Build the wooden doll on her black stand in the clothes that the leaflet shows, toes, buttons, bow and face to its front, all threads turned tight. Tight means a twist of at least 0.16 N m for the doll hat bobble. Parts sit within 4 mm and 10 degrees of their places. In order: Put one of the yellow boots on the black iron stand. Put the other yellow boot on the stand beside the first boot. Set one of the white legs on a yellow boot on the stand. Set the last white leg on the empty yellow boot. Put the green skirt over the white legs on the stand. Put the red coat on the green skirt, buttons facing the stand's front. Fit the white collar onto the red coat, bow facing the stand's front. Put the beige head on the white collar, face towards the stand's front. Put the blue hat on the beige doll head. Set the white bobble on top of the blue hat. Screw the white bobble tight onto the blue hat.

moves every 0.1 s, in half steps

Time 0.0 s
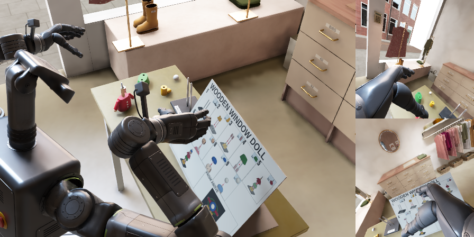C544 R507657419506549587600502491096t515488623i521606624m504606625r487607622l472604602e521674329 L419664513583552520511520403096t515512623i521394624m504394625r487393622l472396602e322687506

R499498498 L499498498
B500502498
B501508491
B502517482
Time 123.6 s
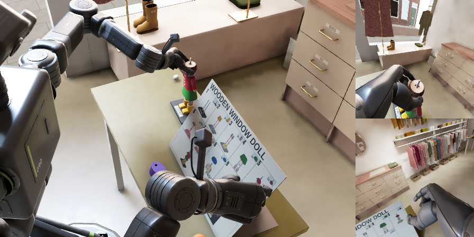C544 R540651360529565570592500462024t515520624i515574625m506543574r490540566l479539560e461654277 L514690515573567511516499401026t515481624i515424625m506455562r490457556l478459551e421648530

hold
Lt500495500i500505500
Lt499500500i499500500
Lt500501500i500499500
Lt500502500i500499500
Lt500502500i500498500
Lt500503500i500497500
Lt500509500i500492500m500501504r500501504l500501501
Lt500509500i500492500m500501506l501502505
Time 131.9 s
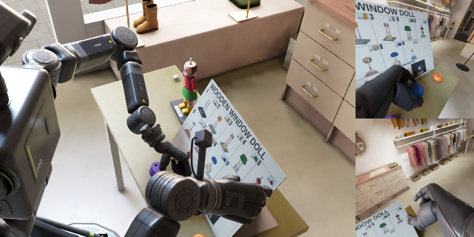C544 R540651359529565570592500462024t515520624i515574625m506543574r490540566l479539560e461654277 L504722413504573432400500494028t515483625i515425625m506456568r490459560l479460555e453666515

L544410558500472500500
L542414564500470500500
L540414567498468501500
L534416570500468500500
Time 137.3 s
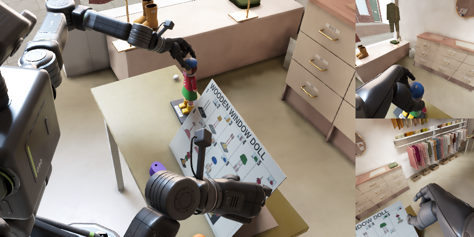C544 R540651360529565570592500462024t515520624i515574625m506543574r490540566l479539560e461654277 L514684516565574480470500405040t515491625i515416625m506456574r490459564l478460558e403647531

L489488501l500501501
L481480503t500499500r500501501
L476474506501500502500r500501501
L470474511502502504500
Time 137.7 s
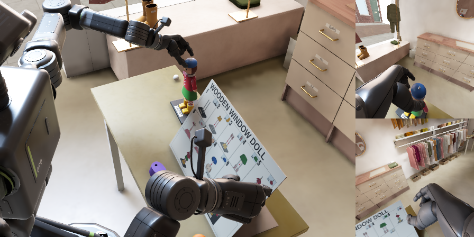C544 R540651360529565570592500462024t515520624i515574625m506543574r490540566l479539560e461654277 L511681517564574480470500405039t515491625i515416625m506456574r490459565l478461559e399647531

L464486526504506507500l501500500e453506495
L455500539504512512500e445512490
L448520556507516517500e439506487
L447534566508520520500e445498486
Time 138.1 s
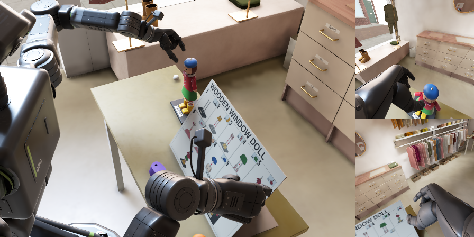C544 R540651360529565570592500462024t515520624i515574625m506543574r490540566l479539560e461654277 L502681524557579478464500407039t515491625i515416625m506456574r490460566l479461559e389649529

L457546574512524523500e460494489
L473550573513526525500
L492554572516526526500
L508552568516524526500
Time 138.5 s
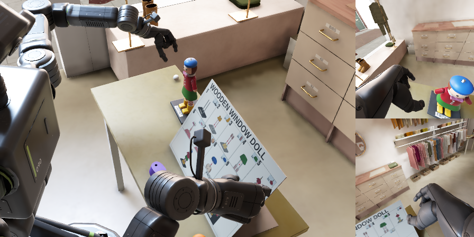C544 R540651360529565570592500462024t515520624i515574625m506543574r490540566l479539560e461654277 L496691539539589476448500415039t515491625i515416625m506456574r490460566l479461559e385647528

L516558566517524525500
L520558564518526522500
L517558563520526521500
L517560563520524521500
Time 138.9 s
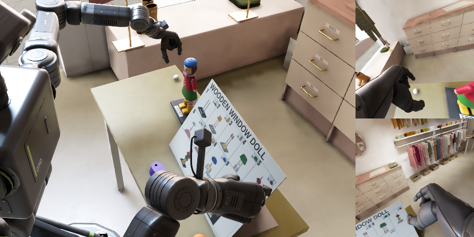C544 R540651360529565570592500462024t515520624i515574625m506543574r490540566l479539560e461654277 L498702552522596481435500424039t515491625i515416625m506456574r490460566l479461559e395646530

L514568561522524520500
L514576556521524518500
L509580547520522517500
L508576532517518511500
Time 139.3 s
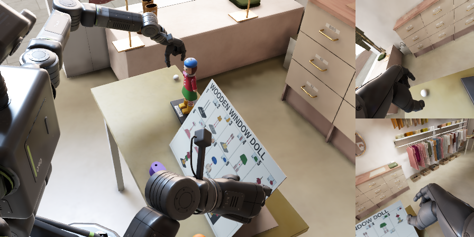C544 R540651360529565570592500462024t515520624i515574625m506543574r490540566l479539560e461654277 L501720565504600493422499437039t515490625i515416625m506456574r490460566l479461559e408647531

L504560516513512507500
L500540504509506504500
L497516499
hold
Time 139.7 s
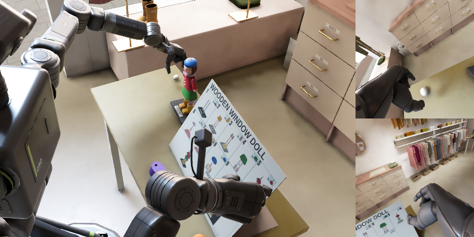C544 R540651360529565570592500462024t515520624i515574625m506543574r490540566l479539560e461654277 L501729568500600500419500442039t515490625i515416625m506456574r490460566l479461559e413649531

L499496498500500500500
hold
hold
hold
hold
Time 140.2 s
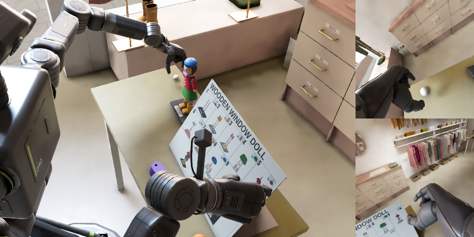C544 R540651360529565570592500462024t515520624i515574625m506543574r490540566l479539560e461654277 L501729568500600500419500442039t515490625i515416625m506456574r490460566l479461559e413649531

hold
L500496496
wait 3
Lt500501500i500498500m500500501
Lt500505500i502493501m499499512
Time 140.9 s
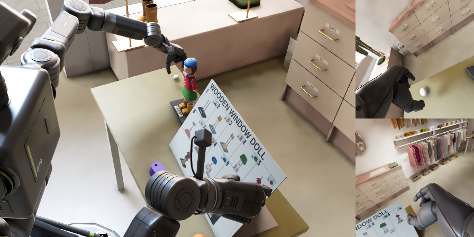C544 R540651360529565570592500462024t515520624i515574625m506543574r490540566l479539560e461654277 L501729568500600500419500442039t515491625i515416625m506456574r490460566l479461559e413649531

Lt500513500i505486500m498486535
Lt500518499i506485500m499463547
Lt500517498i506486498m501443537
Li504491498m502457518
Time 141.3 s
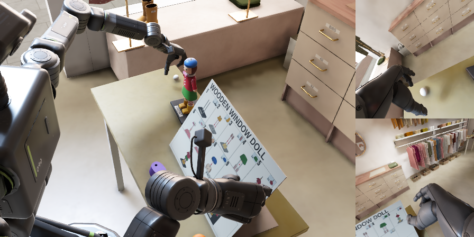C544 R540651360529565570592500462024t515520624i515574625m506543574r490540566l479539560e461654277 L501729568500600500419500442083t515508624i521398625m505423623r490460566l479461559e413649531

Li503496499m501473502
Lm500488499
Lm500493499
L499506498t500495501i500509501m500507500
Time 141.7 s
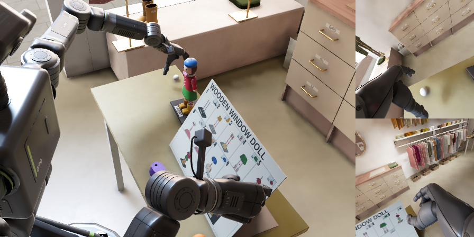C544 R540651360529565570592500462024t515520624i515574625m506543574r490540566l479539560e461654277 L501729568500600500419500442096t515512623i524394624m506395625r490460566l479461559e413649531

L497522499t500489501i500512501m500512500
L497536499t500487501i500512500m500512500
L498542501t500487500i500511500m500511500
L500538500t500487500i500512500m500512500
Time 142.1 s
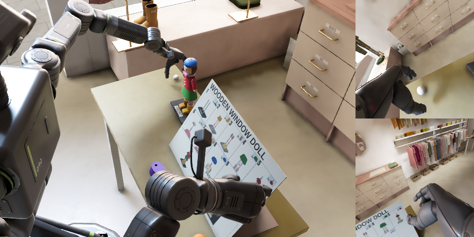C544 R540651360529565570592500462024t515520624i515574625m506543574r490540566l479539560e461654277 L501736568500600500419500442075t515499624i524409625m506408625r490460566l479461559e416650531

L499532498t500487500i500512500m500512500
L499518498t500487500i500512500m500512500
Lt500489500i500511500m500511500
Lt500491500i500505500m500505500
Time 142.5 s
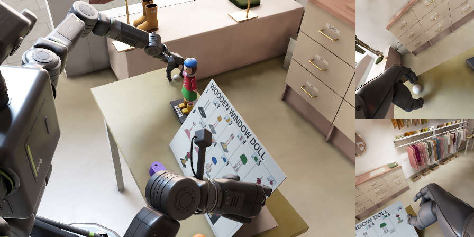C544 R540651360529565570592500462024t515520624i515574625m506543574r490540566l479539560e461654277 L501741568500600500419500442044t515483624i524424625m506424625r490460566l479461559e418652531

Lt500498500i500504500m500504500
Lt500498500
Li500503500m500503500
Lt500496500i500504500m500504500
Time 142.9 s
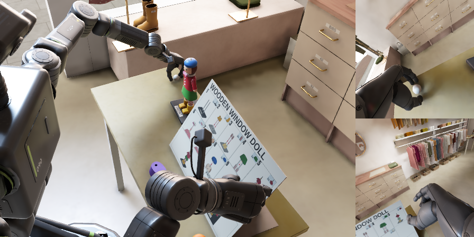C544 R540651360529565570592500462024t515520624i515574625m506543574r490540566l479539560e461654277 L501741568500600500419500442036t515479624i524429625m506428625r490460566l479461559e418652531

Lt500496500i500505500m500505500
Lt500496500i500505500m500505500
L499498498t500496500i500505500m500505500
Lt500496500i500505500m500505500
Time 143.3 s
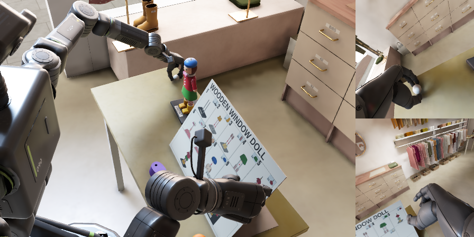C544 R540651360529565570592500462024t515520624i515574625m506543574r490540566l479539560e461654277 L501741568500600500419500442025t515474624i524435626m506434626r490460566l479461559e418652531

Lt500496500i500505500m500505500
Lt500495500i500506500m500505500
Lt499500500i500501500m500505500
Lt500497499i499502499m500501499
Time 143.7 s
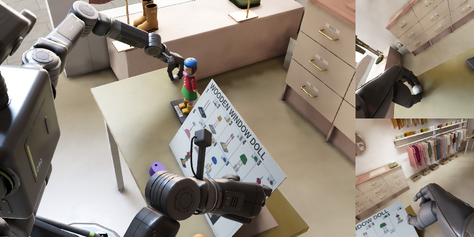C544 R540651360529565570592500462024t515520624i515574625m506543574r490540566l479539560e461654277 L501741568500600500419500442020t515473625i524439626m506439626r490460566l479461559e418652531

Lt501492498i499503498m500502498r500500499l500500499
Lt501490498i499504499r500500497l500500497
L499494498t501493498i500503499
L499484498r500500497
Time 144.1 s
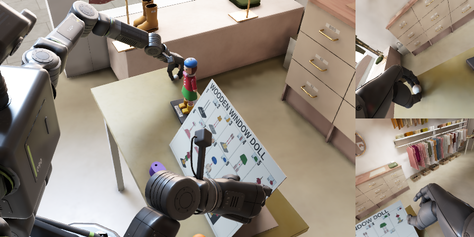C544 R540651360529565570592500462024t515520624i515574625m506543574r490540566l479539560e461654277 L501741568500600500419500442019t515472624i524438626m506438625r490460563l479461557e418652531

L499470498i499504499m500503499r500500497l501499498
L499450494i499504499l501499498
L502432486t501493499r500500497l501499498
L501416472r500499498l500499498
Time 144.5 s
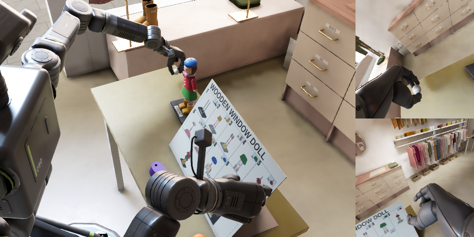C544 R540651360529565570592500462024t515520624i515574625m506543574r490540566l479539560e461654277 L501732567500600500419500442019t515472624i524438625m506438625r490460560l479460555e414649531

L505406454500502500500
L508400442m500504499r500499498l500499498
L510400436500502500500t501491498i499505499
L511402440500502500500r499499498l500499498
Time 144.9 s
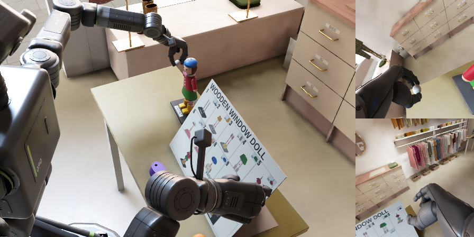C544 R540651360529565570592500462024t515520624i515574625m506543574r490540566l479539560e461654277 L503711555500600500418501443019t515472624i524438626m506438625r490459558l479459552e407647531

L513402443e492502502
L513398448498504501500e501504502
L514396450t500491498r500499499
L519398445498504501500
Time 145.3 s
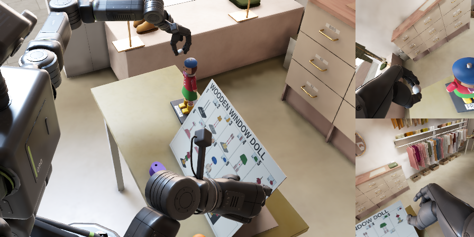C544 R540651360529565570592500462024t515520624i515574625m506543574r490540566l479539560e461654277 L506693547500600500417500444018t515472624i524438626m506438625r490458557l478458551e406647531

L520406435
L522418425500502500500
L524428413500504500500
L523444407
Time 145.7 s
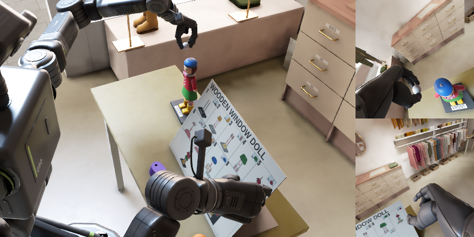C544 R540651360529565570592500462024t515520624i515574625m506543574r490540566l479539560e461654277 L511675530500600500416500446018t515472624i524439626m506438626r490457556l478458551e413646531

L523460409e550490496
L517480425e539490498
L512494444e528492497
L504512469e512500501
